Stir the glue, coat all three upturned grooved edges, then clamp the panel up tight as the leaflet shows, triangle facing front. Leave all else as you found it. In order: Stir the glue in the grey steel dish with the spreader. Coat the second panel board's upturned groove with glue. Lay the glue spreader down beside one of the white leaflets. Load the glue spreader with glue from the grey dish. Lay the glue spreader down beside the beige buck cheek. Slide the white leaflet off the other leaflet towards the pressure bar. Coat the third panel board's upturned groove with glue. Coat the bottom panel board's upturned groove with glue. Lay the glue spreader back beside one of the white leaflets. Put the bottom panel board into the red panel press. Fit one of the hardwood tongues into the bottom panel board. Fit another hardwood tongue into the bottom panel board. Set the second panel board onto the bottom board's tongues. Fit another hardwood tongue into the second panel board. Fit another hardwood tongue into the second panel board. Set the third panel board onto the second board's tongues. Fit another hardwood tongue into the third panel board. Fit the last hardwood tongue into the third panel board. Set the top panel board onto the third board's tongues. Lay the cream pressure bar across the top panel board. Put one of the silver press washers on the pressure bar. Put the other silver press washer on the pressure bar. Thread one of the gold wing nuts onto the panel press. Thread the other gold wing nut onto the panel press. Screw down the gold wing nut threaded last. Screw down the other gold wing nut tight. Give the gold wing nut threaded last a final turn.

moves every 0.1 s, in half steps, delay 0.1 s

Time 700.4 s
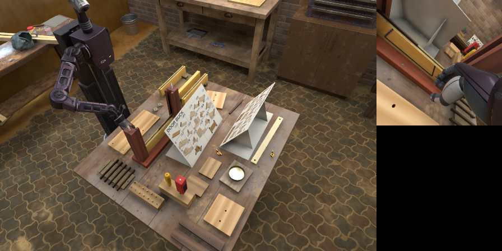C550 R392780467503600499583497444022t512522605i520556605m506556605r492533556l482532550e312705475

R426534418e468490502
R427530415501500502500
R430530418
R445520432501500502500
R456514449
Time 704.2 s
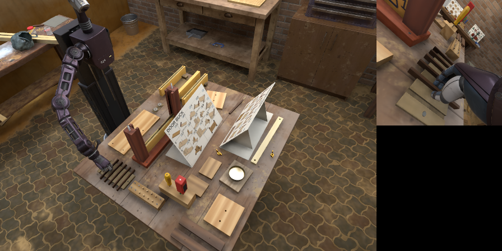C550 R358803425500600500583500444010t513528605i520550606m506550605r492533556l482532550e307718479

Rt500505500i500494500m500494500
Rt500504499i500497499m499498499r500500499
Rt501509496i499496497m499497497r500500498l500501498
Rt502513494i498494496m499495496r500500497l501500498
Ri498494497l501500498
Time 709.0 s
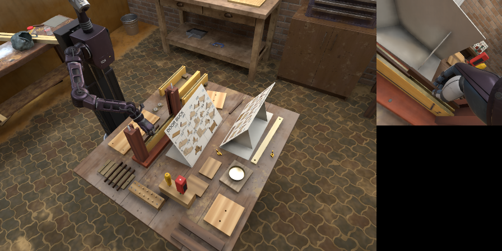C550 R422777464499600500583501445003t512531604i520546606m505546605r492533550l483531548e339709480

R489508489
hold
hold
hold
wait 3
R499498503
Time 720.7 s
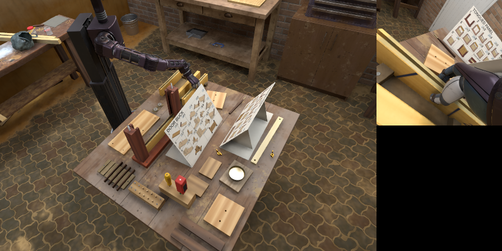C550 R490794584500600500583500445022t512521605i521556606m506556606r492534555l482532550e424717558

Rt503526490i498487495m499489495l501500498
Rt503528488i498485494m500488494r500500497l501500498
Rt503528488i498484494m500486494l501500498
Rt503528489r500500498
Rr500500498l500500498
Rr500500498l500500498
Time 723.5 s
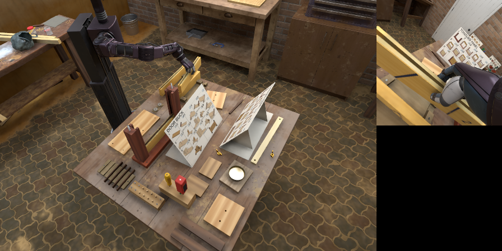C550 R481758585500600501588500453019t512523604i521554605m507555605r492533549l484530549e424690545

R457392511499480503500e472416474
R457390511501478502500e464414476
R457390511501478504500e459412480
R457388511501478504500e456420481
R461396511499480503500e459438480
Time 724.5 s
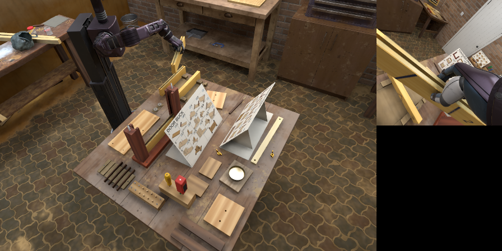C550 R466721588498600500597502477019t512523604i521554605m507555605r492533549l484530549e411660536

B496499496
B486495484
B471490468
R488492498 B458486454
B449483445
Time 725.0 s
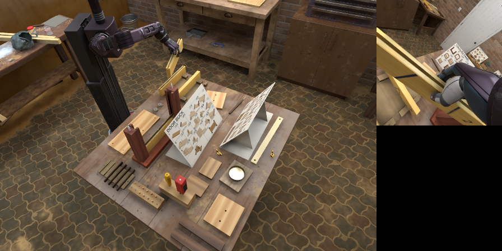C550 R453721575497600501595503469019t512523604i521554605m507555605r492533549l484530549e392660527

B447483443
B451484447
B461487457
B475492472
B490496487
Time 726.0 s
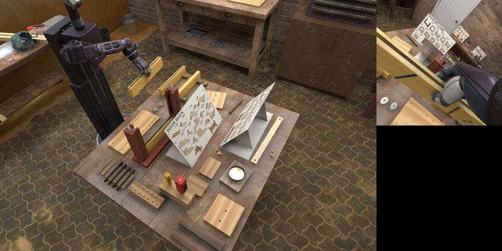C550 R417720530498600501584502445019t512523604i521554605m507555605r492533549l484530549e348660502

B529453442
B525459449
B519470462
B511484479
hold
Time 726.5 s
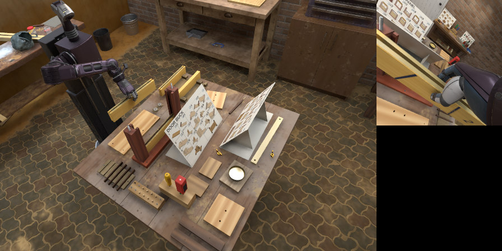C550 R405721485498600502573503431019t512523604i521554605m507555605r492533549l484530549e332660470

hold
hold
hold
hold
hold
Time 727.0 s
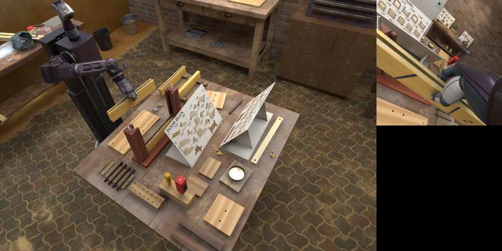C550 R405720486498600502572502431019t512523604i521554605m507555605r492533549l484530549e331660468

hold
hold
hold
hold
hold
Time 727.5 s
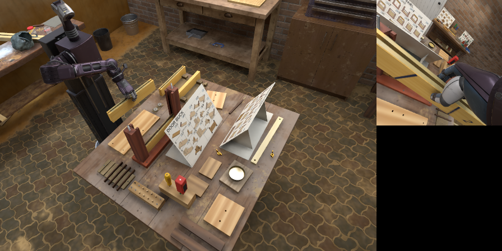C550 R405720486498600502572503431019t512523604i521554605m507555605r492533549l484530549e331660468

R533482495500492500500
R569468490500486500500
R589462490499484498500
R589468490497486499500
R584484479497486497500
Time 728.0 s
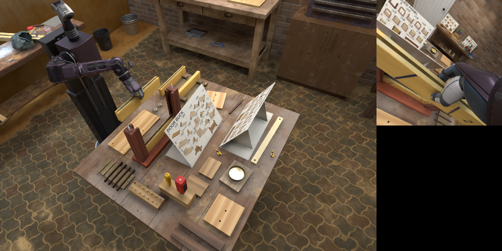C550 R418715483498600502578502438019t512523604i521554605m507555605r492533549l484530549e336661471

R574500470497488497500e548522522
R549518476
R522526489
R504520500
R497506503499500498500
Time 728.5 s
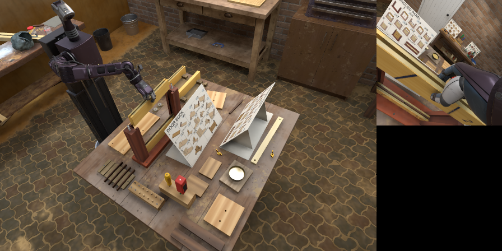C550 R431718478499600500582501443019t512523604i521554605m507555605r492533549l484530549e346666475

R498498505
hold
hold
hold
R499498503498504501500
R500500504496508501500
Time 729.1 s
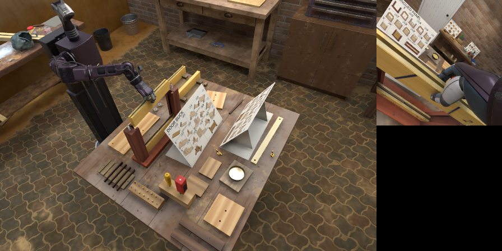C550 R431719478499600500582501443019t512523604i521554605m507555605r492533549l484530549e346666475

R500506504
R500514504
R500518504
R499520503
R499520503
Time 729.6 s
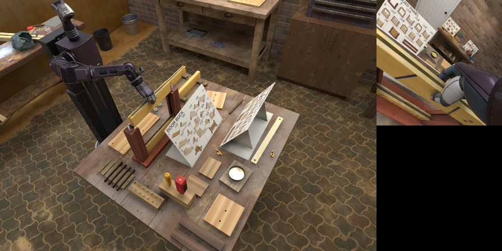C550 R431722478499600499580500440019t512523604i521554605m507555605r492533549l484530549e348667476

R500518504
R500510504
R500502504500500500500
hold
hold
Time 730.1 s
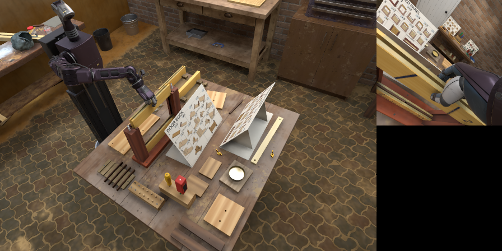C550 R431726478499600499580500440019t512523604i521554605m507555605r492533549l484530549e348669475

hold
hold
R498496505
hold
hold
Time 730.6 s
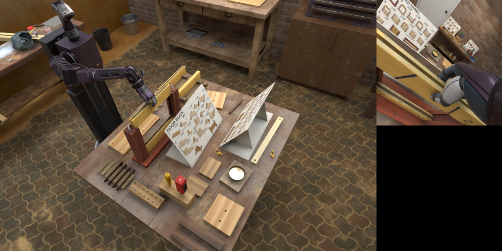C550 R431726478498600499580500440019t512523604i521554605m507555605r492533549l484530549e348669475

hold
R499508503
R499520503
R499542503e506516500
R500558504e511524500
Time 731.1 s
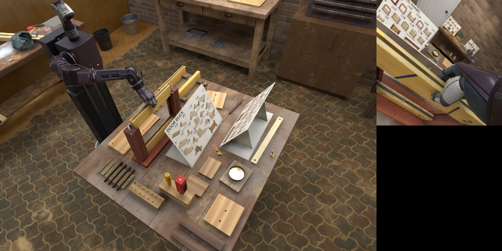C550 R431729478498600499580500440019t512523604i521554605m507555605r492533549l484530549e348670475

R500570504e513534499
R500574504e512542497
R499576503e513542499
R497576503e513542501
R497576503e512544502
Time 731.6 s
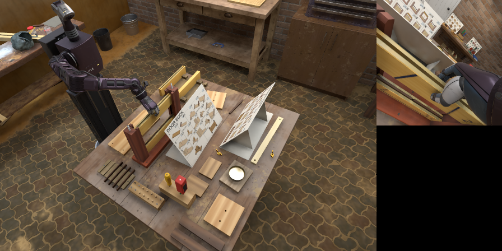C550 R431749478498600499580501440019t512523604i521554605m507555605r492533549l484530549e352681475

R499576503e512548504
R499576503e513552506
R498574505e512546508
R499556503
R499534503
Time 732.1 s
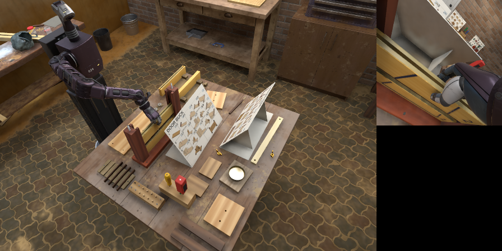C550 R431767478498600499580501440019t512523604i521554605m507555605r492533549l484530549e354691476

R499518503
R500512504
R499510503
R499510503
hold
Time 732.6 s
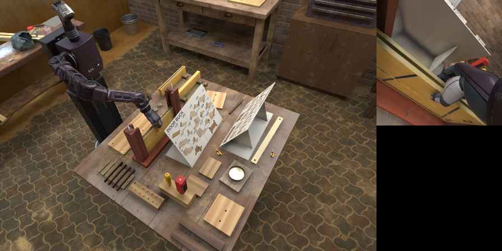C550 R431772478498600499580501440019t512523604i521554605m507555605r492533549l484530549e355695477

hold
R499502503t503522493i498488496m499489496l500500501
Rt501508498i499496499m500496499l500500501
Rt500499500i500501500m500501500l501500500
Rt500497500i500503500m500503500l501500500
Rt500495500i500505500m500505500
Rt501492500i499509500m499509500r500500503l500501500
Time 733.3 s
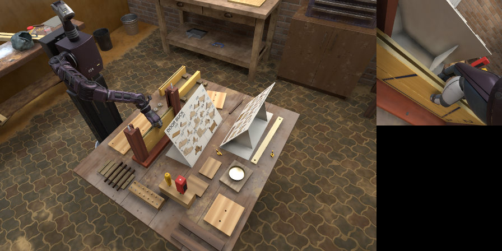C550 R431773478498600499580500440024t512520604i521557605m507558605r492534549l484530549e355696477

Rt501495500i499507500m499506500l499502500
Ri499504500r500499503
Rm499500500r500500502l499502501
Rr500500502l500501500
Rl500501500
Rr500500502l500501500
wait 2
R499476503
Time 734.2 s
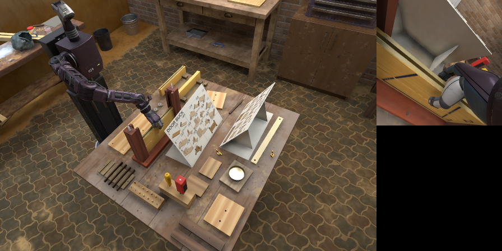C550 R431773478498600499580500440037t512514604i520564605m505564605r492533555l482533550e355696477

R499454503
R493440503
R480444504e481456484
R448448504496498501500e457450468
R415458502494496502500e437448456
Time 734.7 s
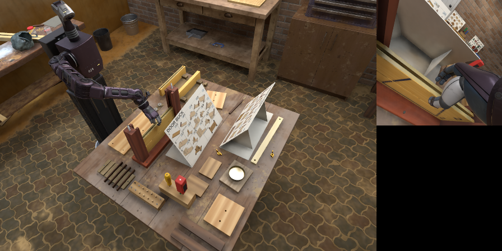C550 R429761478499600498580500440037t512514604i520564605m505564605r492533555l482533550e350686473

R393476491496496501500
R389496480498496501500
R392516466e403518446
R399530457e398534450
R406542447503500501500e395544458
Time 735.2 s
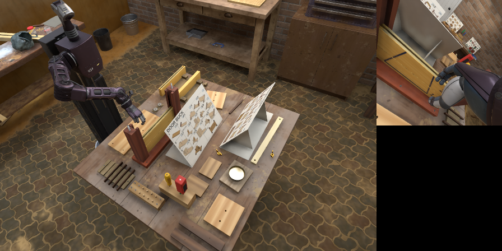C550 R406758474499600495582498442037t512514604i520564605m505564605r492533555l482533550e333683462

R414548442e401544469
R421554437503500501500
R428556434503500501500
R432560428504500499500e422538493
R439558423e432540497
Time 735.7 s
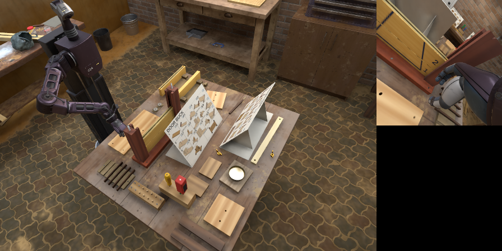C550 R383772457498600498582500442037t512514604i520564605m505564605r492533555l482533550e306695455

R444558419502500499500e446532500
R447556416502500499500e470520501
R452556414e477522503
R460552411500498500500e493526503
R463552407500498500500e510526503
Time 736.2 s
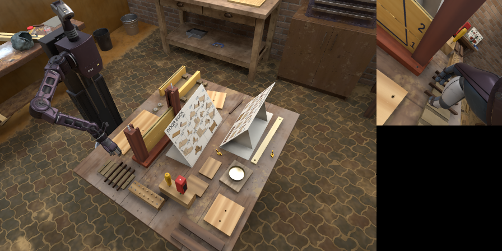C550 R370787436499600500582501443037t512514604i520564605m505564605r492533555l482533550e298702455

R469546411499498498500e525522503
R481528441e520516503
R492508475
hold
hold
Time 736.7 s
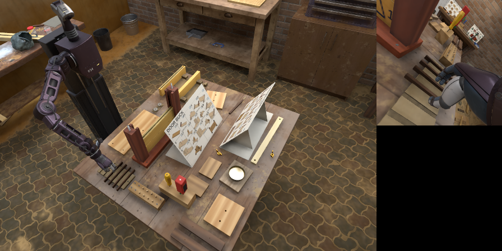C550 R365795421500600500583500444037t512514604i520564605m505564605r492533555l482533550e302704455

hold
R501514502t500505500i500495500m500495500
R503528501500498500500
R503532503i500495500m500495500
R501526504t500504500i500496500m500496500
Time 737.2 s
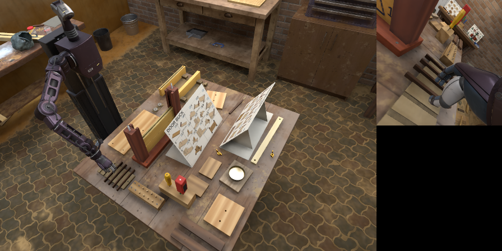C550 R365797421500600500583500444030t513518604i520560605m505560605r492533555l482533550e303706456

R499524503i500497500
R499520503
R501512502t501515496i499492498m500492497r500501499l500500499
Rt500505499i500497499m500497499r500501500l501500500
R501500502t501513496i499493498m500493498r500501498l500500499
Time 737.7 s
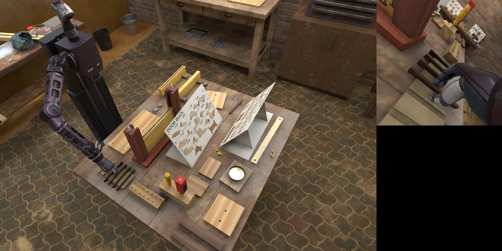C550 R365803421500600501583500445018t513524604i519555605m505555605r492533555l482533550e306711457

Rt499493502i501504501m500504502r500500501l500500501
hold
hold
Rt500496501
hold
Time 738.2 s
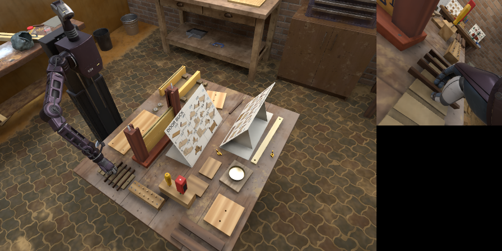C550 R365803420500600500583500444020t512523604i520556605m505555605r492534555l482533550e306711457

Rm500501500
hold
hold
hold
hold
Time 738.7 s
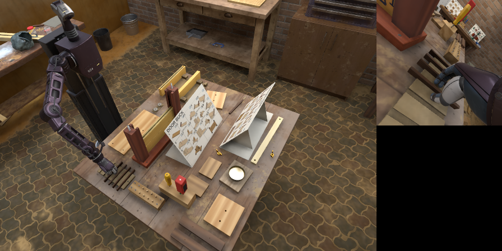C550 R365803420500600500583500444021t512522604i520556605m505556605r492534555l482533550e306711457

Rt500505500i500496500m500495500
hold
Rt500505500i500495500m500495500
Rt500505500i500495500m500495500
Rt500505500i500495500m500495500
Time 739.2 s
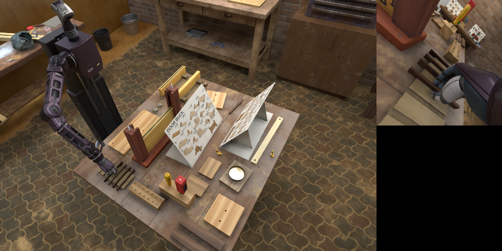C550 R365803420500600500583500444013t512526605i520552605m505551605r492534555l482533550e306711457

Rt500505500i500495500m500495500
Rt500506500i500495500m500495500
Rt500501500i500495500m500499500
Rt501506498i499498499m500498498
Rt501511496i498497498m499496497r500500498l500500498
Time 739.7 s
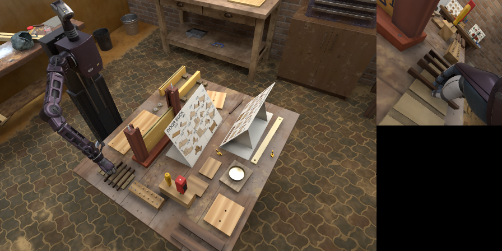C550 R365803420500600500583500444004t512530606i521546606m506547606r492534555l482533550e306711457

Rt502515495i498495497m499494497
Rt501513495r500500497l501500498
Ri499494497m500493497l501500498
Rr500500498
Ri499494498r499500498l500500498
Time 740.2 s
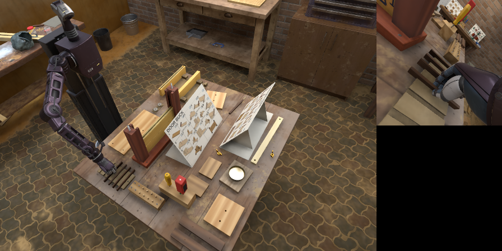C550 R365803420500600500583500444003t512531604i520547605m505547605r492534553l483533548e306711457

hold
Rr500500498l500500498
hold
Rr500501498l500501498
hold
R501498502
Rr500501498l500501499
hold
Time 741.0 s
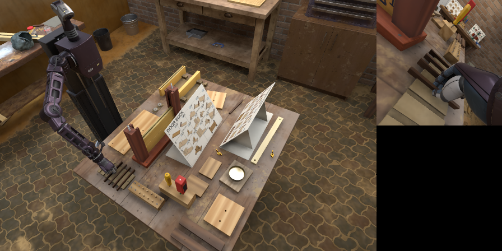C550 R365803420500600500583500444003t512531604i520546605m506546605r492535549l482534544e306711457

hold
Rl501500502
hold
hold
Rl501499501
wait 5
R500476504
R502452510
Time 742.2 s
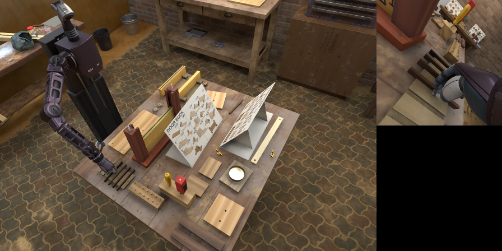C550 R365803420500600500583500444003t512531604i520546605m506546605r492535547l483534545e306711457

R513442538
R528444569
R538446590
R544448599
R549448601499500498500
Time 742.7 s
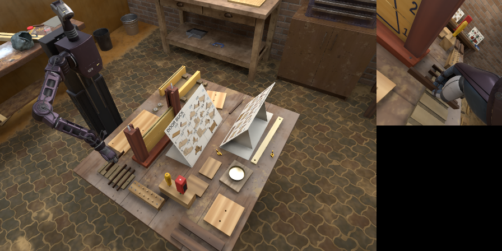C550 R371790434500600500583500444003t512531604i520546605m506546605r492535547l483534545e298706455

R550446598
R554446597
R559444593
R565442588e558490500
R570442584e570484502
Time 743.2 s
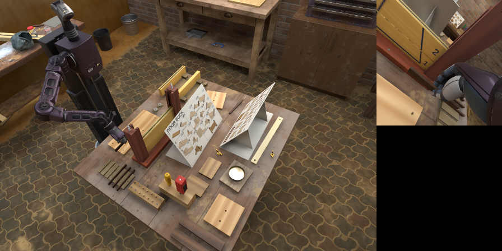C550 R386775459501600500583499444003t512531604i520546605m506546605r492535547l483534545e305705455

R574442578e580480507
R578444572
R587444566
R594448562e597472528
R601456554e604474538
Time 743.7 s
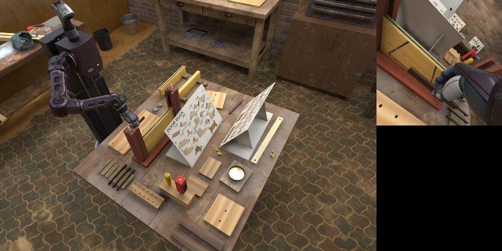C550 R404762475501600500583499444003t512531604i520546605m506546605r492535547l483534545e322701458

R606466550e598482545
R609480547e600496557
R610490544e594502563
R603504543e586514569
R591514543e576528571
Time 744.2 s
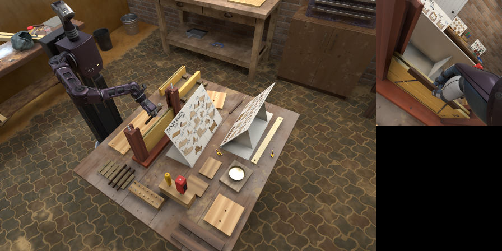C550 R433757488500600500583500444003t512531604i520546605m506546605r492535547l483534545e352699474

R562520542
R536522537
R515516522
hold
R499500503497500499500
